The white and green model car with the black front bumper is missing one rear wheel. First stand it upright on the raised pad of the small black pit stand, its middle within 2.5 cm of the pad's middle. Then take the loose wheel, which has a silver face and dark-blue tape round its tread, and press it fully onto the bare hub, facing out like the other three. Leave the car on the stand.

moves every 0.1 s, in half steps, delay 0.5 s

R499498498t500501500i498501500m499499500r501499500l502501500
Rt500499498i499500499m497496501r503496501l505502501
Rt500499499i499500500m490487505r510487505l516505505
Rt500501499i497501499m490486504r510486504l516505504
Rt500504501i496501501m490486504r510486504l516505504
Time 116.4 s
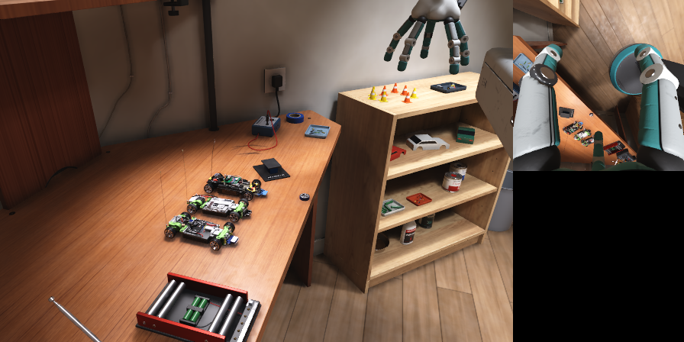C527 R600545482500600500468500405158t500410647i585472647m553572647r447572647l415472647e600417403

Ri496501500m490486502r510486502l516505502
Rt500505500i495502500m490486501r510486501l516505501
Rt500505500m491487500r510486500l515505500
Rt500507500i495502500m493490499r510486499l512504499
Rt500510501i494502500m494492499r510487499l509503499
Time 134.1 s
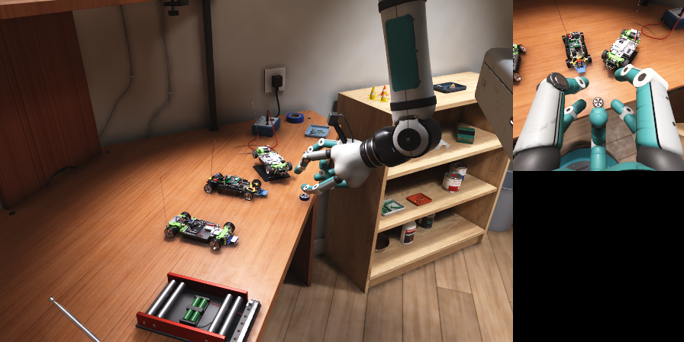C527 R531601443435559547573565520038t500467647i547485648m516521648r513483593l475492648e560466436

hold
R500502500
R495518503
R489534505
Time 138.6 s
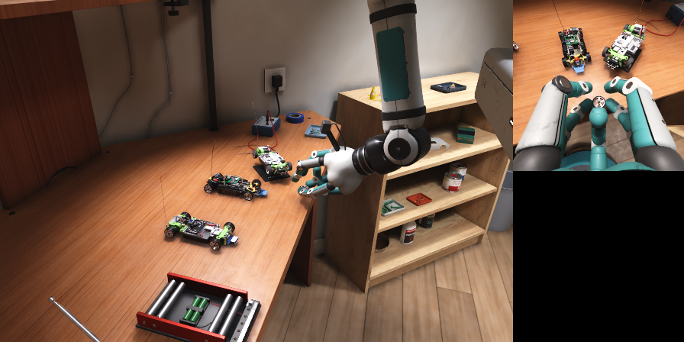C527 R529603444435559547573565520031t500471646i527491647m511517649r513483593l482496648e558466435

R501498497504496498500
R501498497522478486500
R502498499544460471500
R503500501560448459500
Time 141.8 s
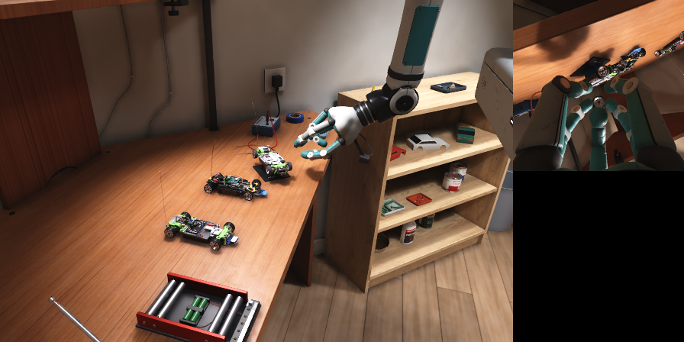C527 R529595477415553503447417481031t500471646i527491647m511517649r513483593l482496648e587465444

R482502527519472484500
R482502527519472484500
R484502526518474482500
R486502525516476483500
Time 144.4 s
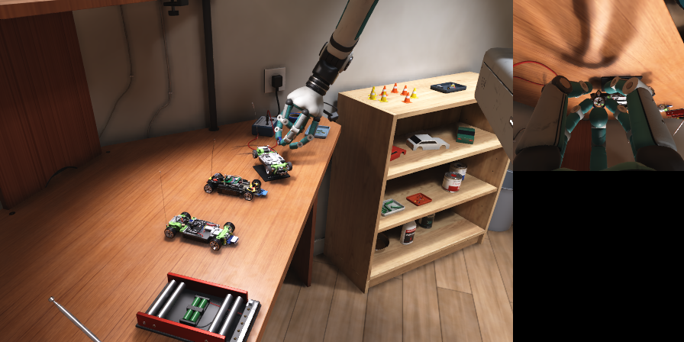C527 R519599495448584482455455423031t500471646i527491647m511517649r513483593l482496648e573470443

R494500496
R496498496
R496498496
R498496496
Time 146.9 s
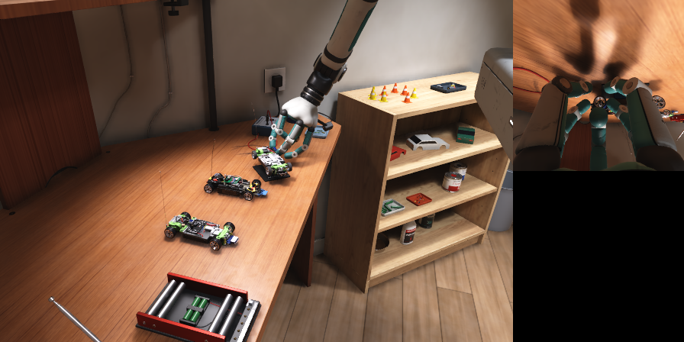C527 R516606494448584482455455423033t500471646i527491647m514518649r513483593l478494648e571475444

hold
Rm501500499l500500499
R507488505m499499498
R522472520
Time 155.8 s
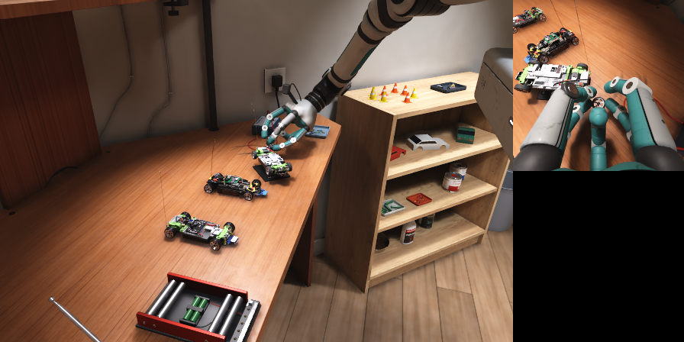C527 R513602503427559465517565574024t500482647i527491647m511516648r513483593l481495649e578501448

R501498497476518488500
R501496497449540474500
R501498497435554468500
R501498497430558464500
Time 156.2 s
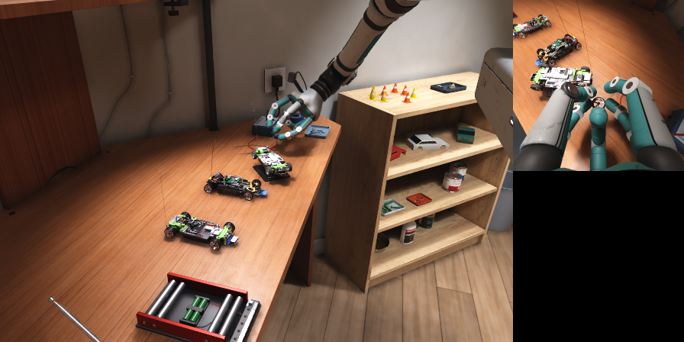C527 R516597504427559464517566574024t500482647i527491647m511516648r513483593l481495649e580497449

R501498497427560463500
R501496497427560463500
R501496497425562462500
R502496499425562462500
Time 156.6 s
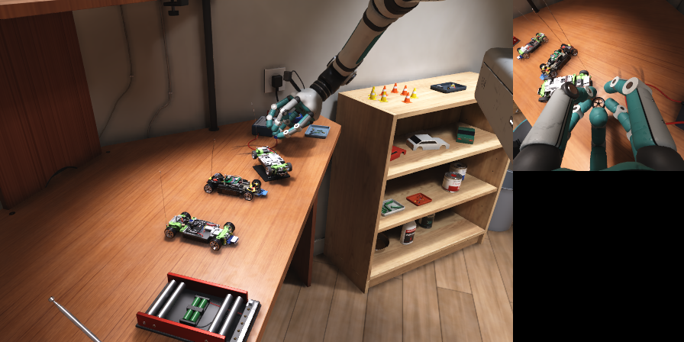C527 R515597504427558464543580543024t500482647i527491647m511516648r513483593l481495649e580498449

R502498499425560462500
R501498497427560463500
R501498497426562461500
R501496497425562462500
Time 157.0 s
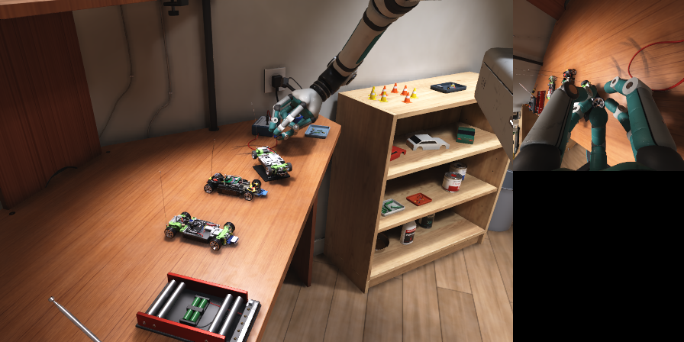C527 R516597504427559464568568473024t500482647i527491647m511516648r513483593l481495649e580497449

R501498497426560464500
R501498497426560464500
R501498497427560463500
R501496497429558462500
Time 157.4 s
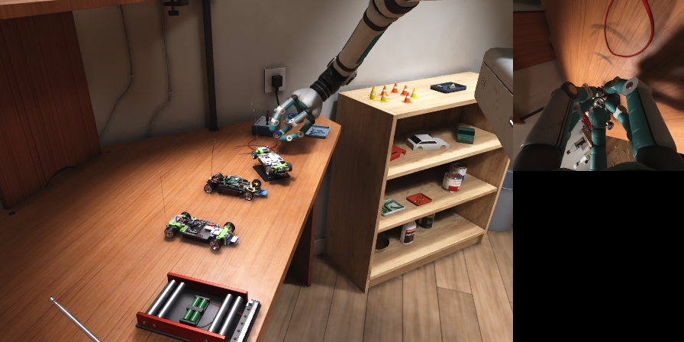C527 R516597504427559465555518418024t500482647i527491647m511516648r513483593l481495649e580497449

R502496495445548467500
R504498489473530473500
R505500479494516476500
R507500474506510472500
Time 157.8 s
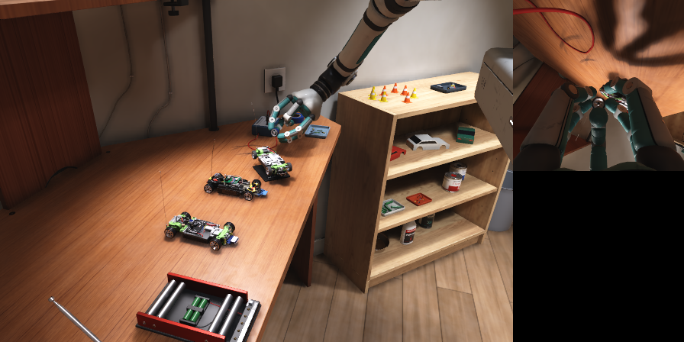C527 R516598504427559465510458410024t500482647i527491647m511516648r513483593l481495649e580497449

R508502471511508472500
R509500473511508474500
R508500476511506477500
R507500478511504481500
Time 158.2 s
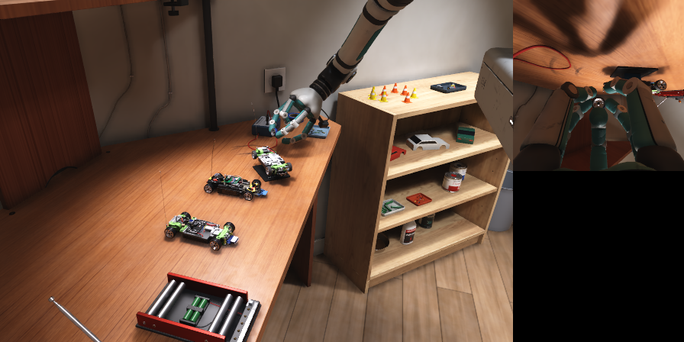C527 R516598502431565468477439425024t500482647i527491647m511516648r513483593l481495649e578490448

R505500484509504487500
R503498492505502493500
R501498497501500497500
hold
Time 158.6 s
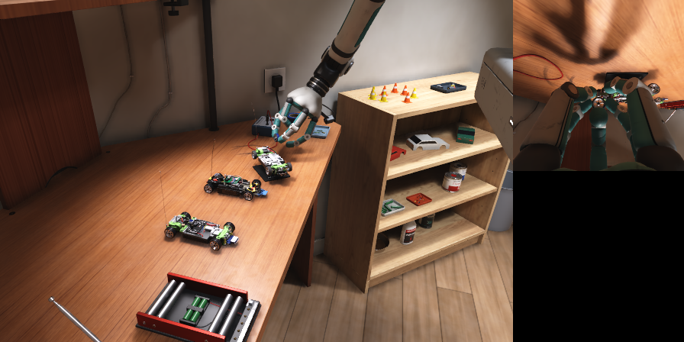C527 R518599497444579477461450422024t500482647i527491647m511516648r513483593l481495649e574475445

R501498497
hold
hold
hold
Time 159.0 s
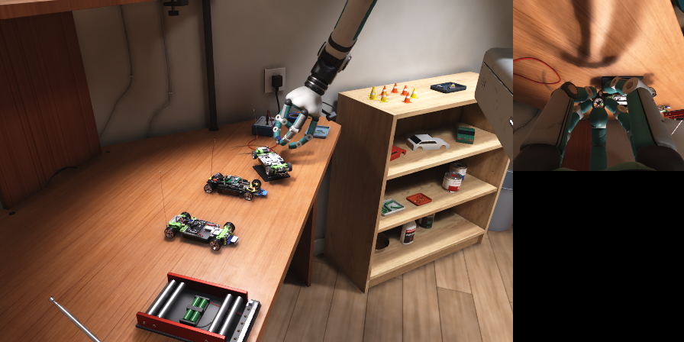C527 R519599496449584481457456421024t500482647i527491647m511516648r513483593l481495649e573471443

R499518494
R495536491
R493534490
R492520493
R493508495
R493500495
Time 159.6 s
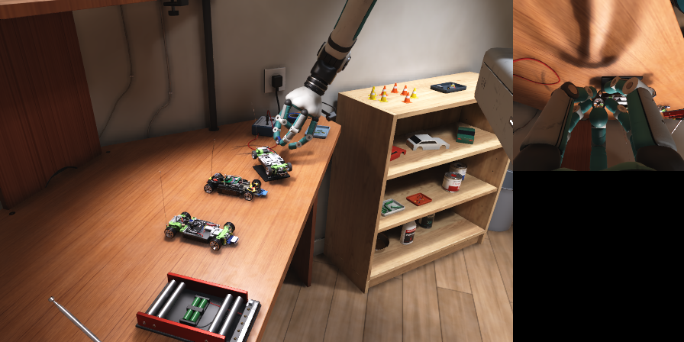C527 R518601495449584481457456421024t500482647i527491647m511516648r513483593l481495649e572472443

R496498496
R496498496
hold
hold
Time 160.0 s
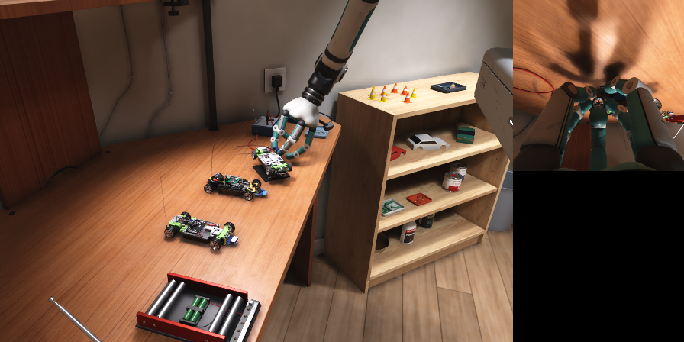C527 R517607494449584481457456421024t500482647i527491647m511516648r513483593l481495649e571476444

hold
R501496497
R498496496l502502499
hold
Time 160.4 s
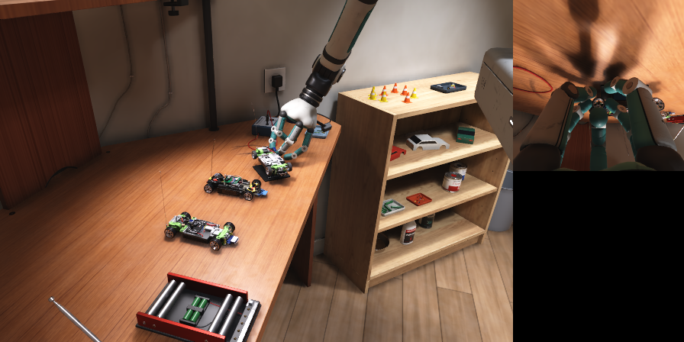C527 R515607493449584481457456421024t500482647i527491647m511516648r513483593l481495649e570476444

hold
Rm497499499
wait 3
R501496497
hold
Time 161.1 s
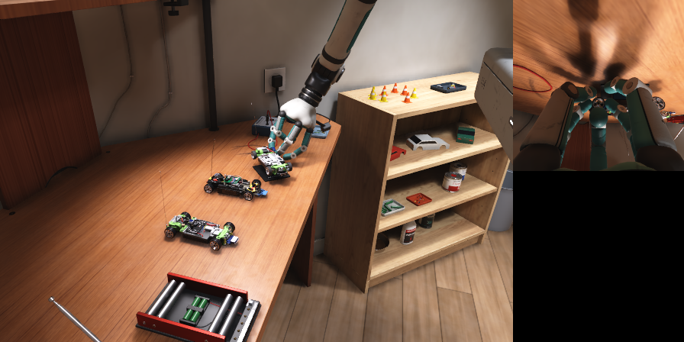C527 R515607493449584481457456421024t500482647i527491647m511516648r513483593l481495649e570476443

hold
hold
hold
hold
hold
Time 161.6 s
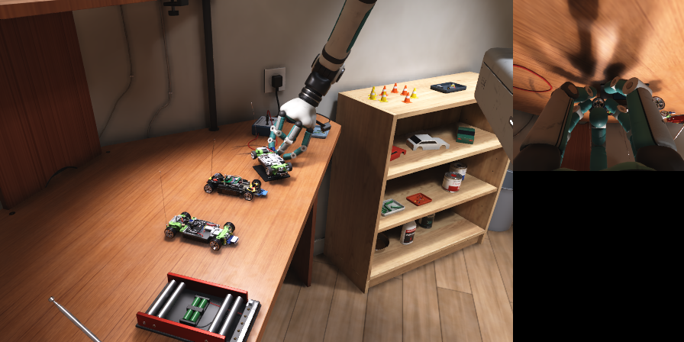C527 R515606493449584481457456421024t500482647i527491647m510516648r513483593l481495649e570476443

hold
hold
R502498499
R504500498
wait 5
Rm504501500l497499500
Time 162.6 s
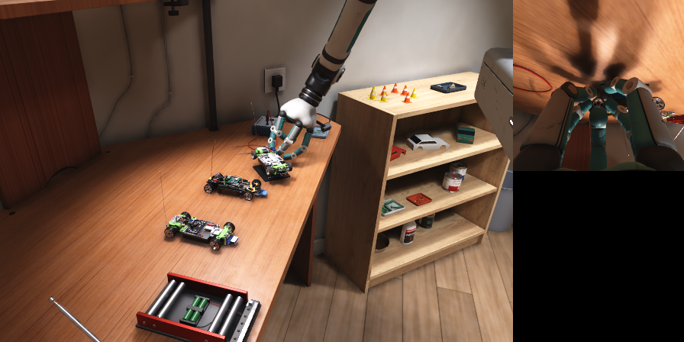C527 R515607493449584481457456421024t500482647i527491647m510517648r513483593l481495649e570476443

Rm505500500
Rm505500500
Rm502502500l497499500
Rm500503500l498498500
Rl498498500
Rm499501499l498498500
Rl498499500
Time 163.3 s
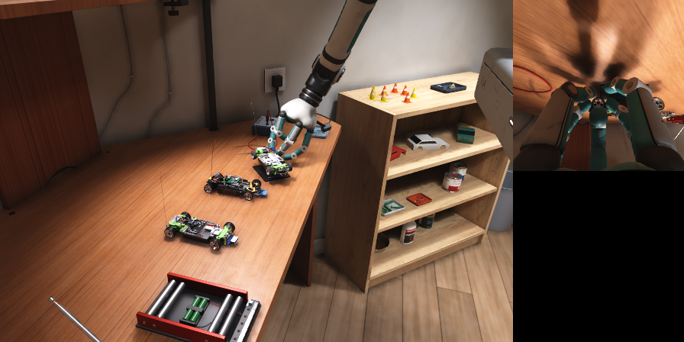C527 R515607493449584481457456421025t500482647i527491647m514517648r513483593l479495649e570476443

Rl498499500
Rm499499499l498499500
Rl498499500
hold
R502494499l501500498
R513478504
R527460509
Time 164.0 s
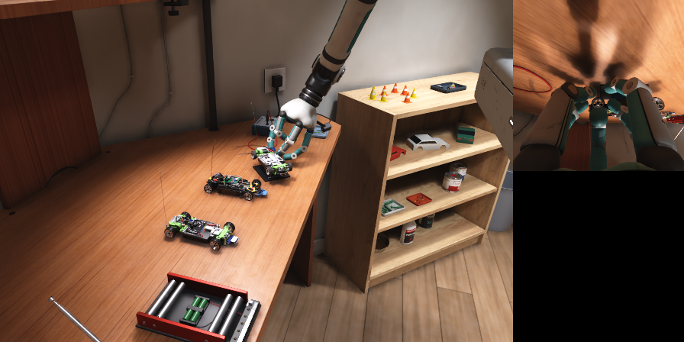C527 R515607493449584481457456421026t500481647i527491647m513518647r513483593l474492649e570476443

R538444508
R543436501
R542438499
R541446497
R536456495
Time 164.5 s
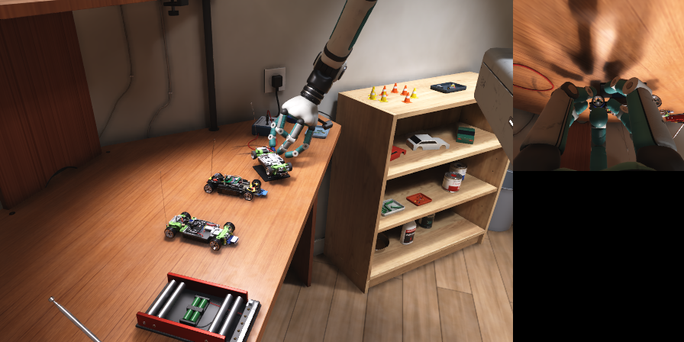C527 R518603495448584481457456421026t500481647i527491647m513518647r513483593l475492647e572473443

R531462495
R518478495
hold
R501498497
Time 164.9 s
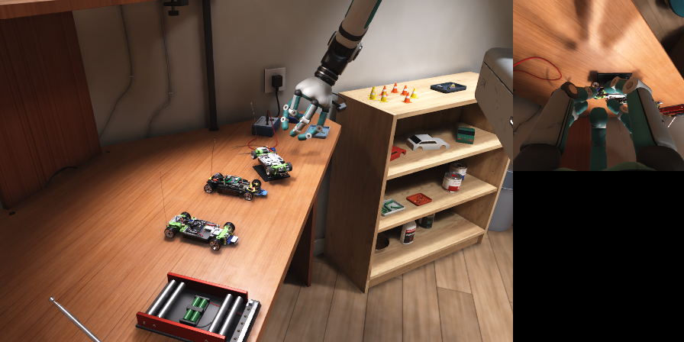C527 R527590495448584481457456421026t500481647i527491647m513518647r513483593l475492647e578462441

hold
Rt500489500i508498499m504506499l493498499
Rt500489499i512496502
Rt500476506i515495504l492498500
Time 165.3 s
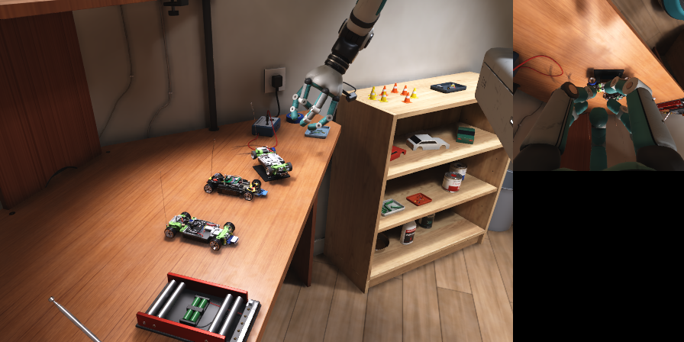C527 R531586494449584481457456421026t500481647i527491647m513518647r513483593l475492647e580458440

Rt500475505i515495503m505507501l490497501
Rt500475503i515495502m506508501l490497501
Rt500474500i516495501m506508501l490496501
Rt500474498i516495500m506508500l490496500
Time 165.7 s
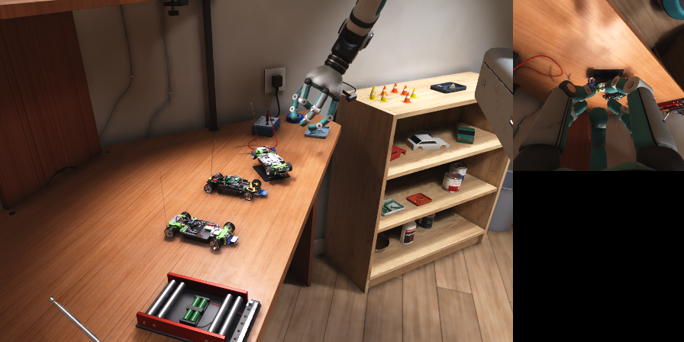C527 R531585494449584481457456421034t500474646i533489647m516521646r513483593l471491646e580457440

Rt500477497i516495499m506508500l491497500
Rt500482497i516495498m506509500
Rt500488498i516495498m505507500
Rt500490498i513496498
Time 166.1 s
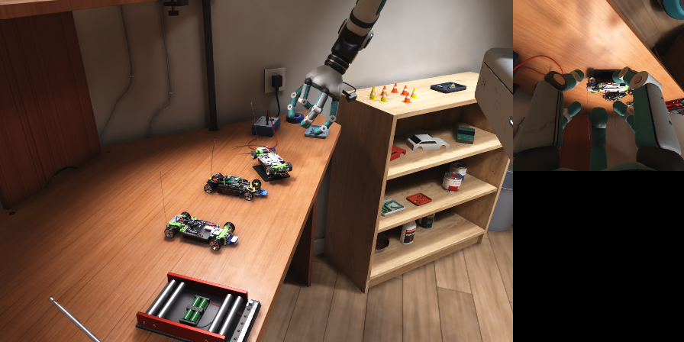C527 R531585494449584481457456421061t500443651i551483651m521530647r513483593l460487647e580458440

Rt500491497i510497498
Rt500491497i509497498
R502498499503496501500t500492497i508497498
R502498499517472507500i507498498
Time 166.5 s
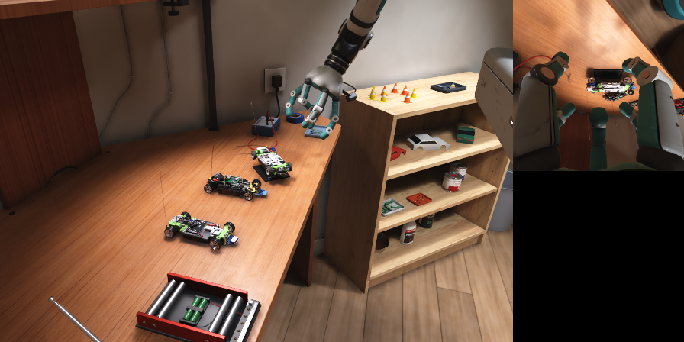C527 R531585494449584481457456421086t500417648i570477649m528539647r513483593l452484647e580458440

R501498497534444514500i505498498
R501498497545426518500
R501498497550418519500
R501498497552418518500i501500500
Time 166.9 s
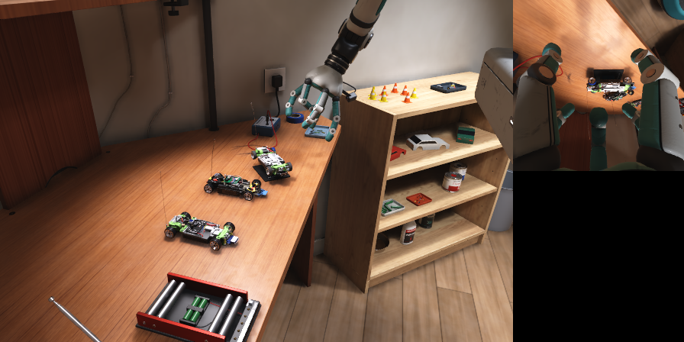C527 R531585495449584481458456420095t500405645i583473647m530541647r513483593l451484647e580458440

R500498496549424518500
R494496483537448506500
R485496467526476489500
R479496455524488481500
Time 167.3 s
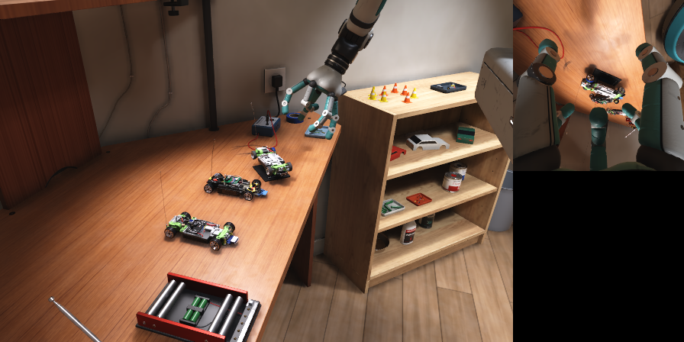C527 R531586495449584480508482402097t500403644i587471645m530541647r513483593l451484647e580458440

R476498447525488478500
R476498447528488479500
R475496450529486481500
R476496449529484483500
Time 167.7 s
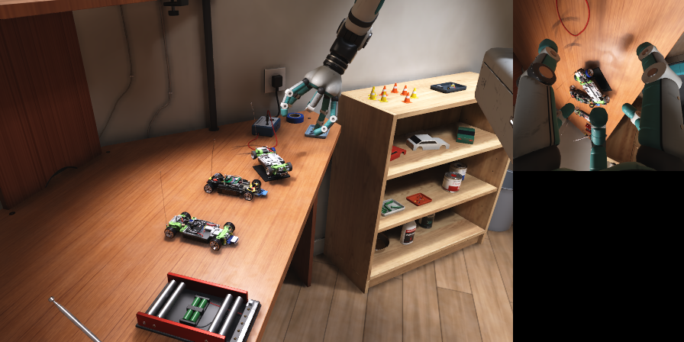C527 R529586492453587485546509412097t500403644i588471645m530541647r513483593l451484647e578454437

R476498449529482486500
R476498447530482489500
R476498447531484491500
R475502455532486493500
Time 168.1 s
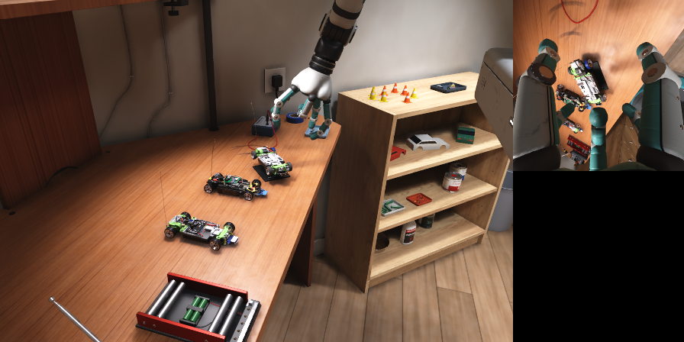C527 R524586481468595499557518420097t500403644i588472645m530541647r513483593l451484647e570444427

R475508468535488494500
R477514494536492495500
R479518520536494500500
R481520537537494502500
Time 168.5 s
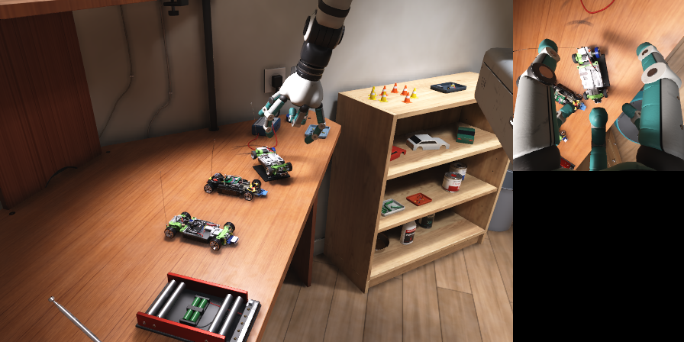C527 R518586470476595520569531435097t500403644i588472645m530541647r513483593l451484647e562438418

R481520543537494502500
R483520542535494502500
R481518539532492502500
R485516532527494504500
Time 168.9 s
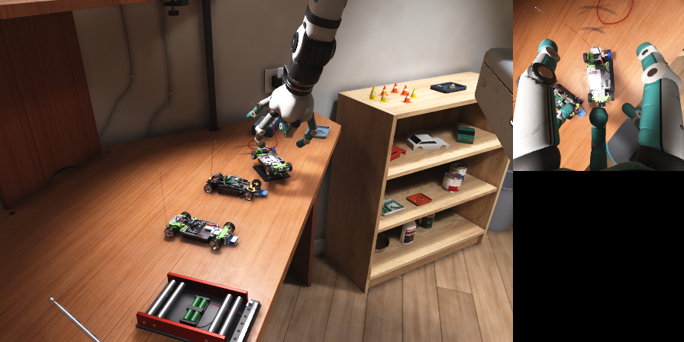C527 R513589470478589540574542448097t500403644i588472645m530541647r513483593l451484647e555440414

R489512528522496504500
R497508517514498502500
hold
hold
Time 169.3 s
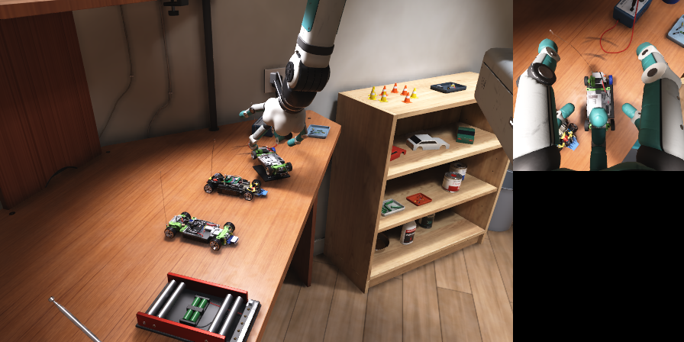C527 R509593480474576560576554464097t500403644i588472645m530541647r513483593l451484647e548449417

hold
hold
hold
hold
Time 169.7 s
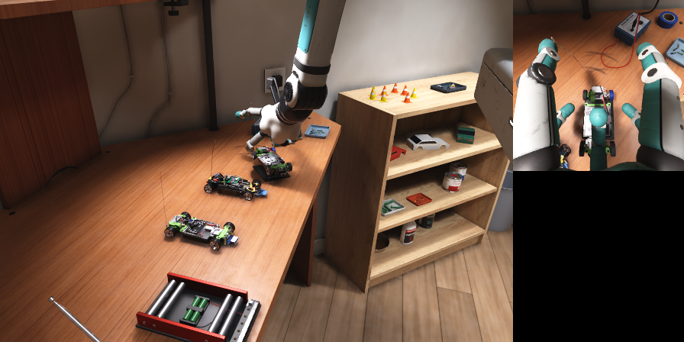C527 R507595484472568568576559472097t500403644i588472645m530541647r513483593l451484647e546455419

hold
hold
R501498502
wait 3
R495512512492500497500
R490524525487500496500
R489528528487500496500
R491528522488500495500
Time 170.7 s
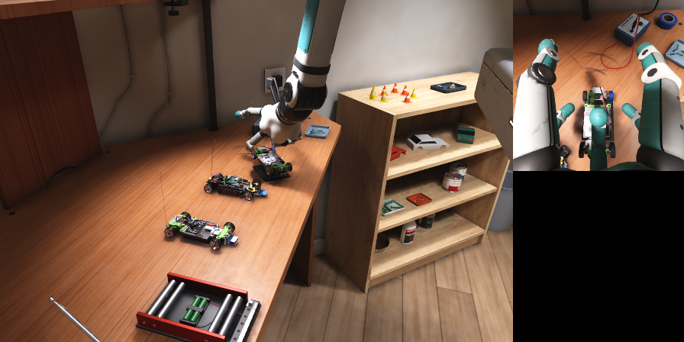C527 R507595484472568568576559472097t500403644i588472645m530541647r513483593l451484647e546455419

R495524516
R498520510497500499500
R500510504
hold
hold
